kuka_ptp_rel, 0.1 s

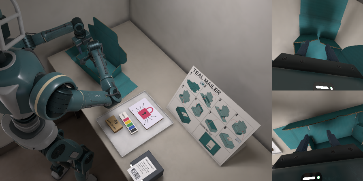R joints 43 14 -54 91 40 -99 68, 465 -42 101, 11 7 -99, 22 97 9, 60. L joints 50 17 -48 68 43 -95 -73, 552 152 83, 3 0 -100, 96 -28 3, 55. Torso joints 478. Base. Camera -225 -775 1234, 48 33 -81, 55 -83 -2

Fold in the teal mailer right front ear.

R: PTP_REL {A1 -2.47, A2 3.42, A3 0.89, A4 5.23, A5 0.86, A6 -1.38, A7 0.90}
L: GRIP(54.1)
